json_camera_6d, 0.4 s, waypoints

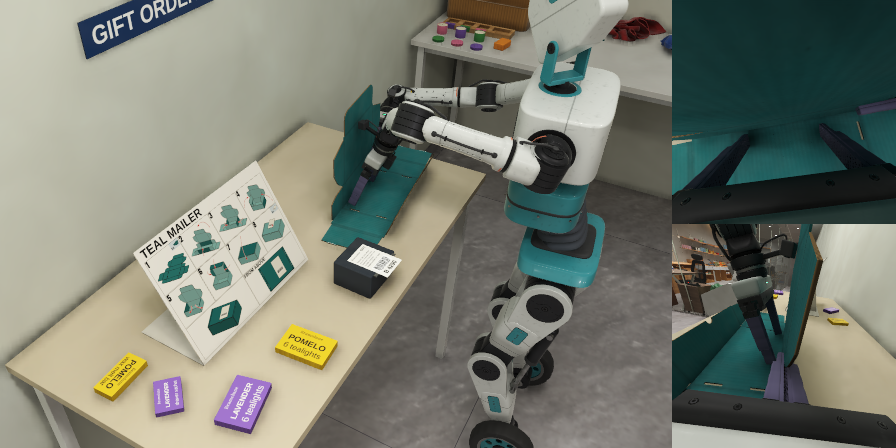R 105 -216 2019, -38 80 -46, -91 -25 32, 2. L 81 -107 1952, -32 65 69, 43 -55 71, 128. Base. Camera 1135, 0 -79 -62
{"right": {"position": [0.105, -0.216, 2.019], "rotation": [-0.149, -0.542, -0.827, -0.913, -0.245, 0.325], "gripper": 0.002}, "left": {"position": [0.081, -0.107, 1.952], "rotation": [-0.844, -0.526, 0.102, 0.432, -0.554, 0.712], "gripper": 0.128}, "base": [0.000, 0.000, 0.000]}

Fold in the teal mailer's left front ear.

{"right": {"position": [0.099, -0.216, 2.013], "rotation": [-0.140, -0.550, -0.823, -0.913, -0.250, 0.323], "gripper": 0.000}, "left": {"position": [0.081, -0.104, 1.956], "rotation": [-0.844, -0.525, 0.111, 0.438, -0.555, 0.707], "gripper": 0.088}, "base": [0.000, 0.000, 0.000]}
